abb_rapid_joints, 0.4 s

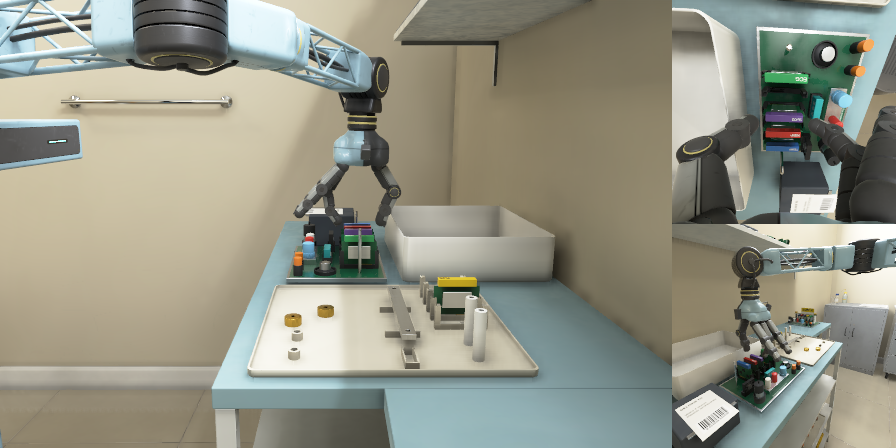R joints 20 86 83 89 95 -84 62, 744 277 108, -2 -1 -100, -99 -11 3, 68, tips 0 -47 175, 30 122 160, 0 44 178, -30 121 160. Torso joints 589. Camera 830 -856 321, -12 97 -20, 99 12 0
MoveAbsJ [19.9,86.1,83.0,89.0,95.0,-84.3,61.9], vmax, fine, tool0;
g_MoveTo 67.9;
Set_thumb [0.0,-46.7,175.5];
Set_index [30.3,121.7,159.8];
Set_middle [0.0,44.5,177.9];
Set_ring [-30.3,121.3,160.0];
Set_torso [588.9];

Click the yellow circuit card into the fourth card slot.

MoveAbsJ [23.0,84.6,84.7,87.8,96.5,-86.3,57.7], vmax, fine, tool0;
g_MoveTo 68.4;
Set_thumb [0.0,-47.3,175.5];
Set_index [30.3,124.7,156.8];
Set_ring [-30.3,125.2,156.3];
